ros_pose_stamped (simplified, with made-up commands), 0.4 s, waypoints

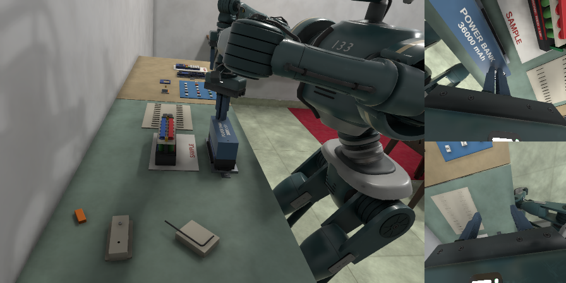R 300 -380 181, -1 0 -100, -100 1 1, 64. L 333 -107 101, -1 0 -100, 74 -67 -1, 5. Base. Camera 488 665 417, -16 -87 -46, -99 12 11
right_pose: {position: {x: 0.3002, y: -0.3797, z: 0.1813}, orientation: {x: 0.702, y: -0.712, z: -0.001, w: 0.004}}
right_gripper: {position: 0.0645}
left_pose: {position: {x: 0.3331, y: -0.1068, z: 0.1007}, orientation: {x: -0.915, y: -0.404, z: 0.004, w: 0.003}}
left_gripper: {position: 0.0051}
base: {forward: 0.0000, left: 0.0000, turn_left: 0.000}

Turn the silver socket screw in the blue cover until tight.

right_pose: {position: {x: 0.3003, y: -0.3795, z: 0.1812}, orientation: {x: 0.702, y: -0.712, z: -0.001, w: 0.004}}
left_pose: {position: {x: 0.3330, y: -0.1069, z: 0.1007}, orientation: {x: -0.914, y: -0.405, z: 0.004, w: 0.003}}
left_gripper: {position: 0.0201}
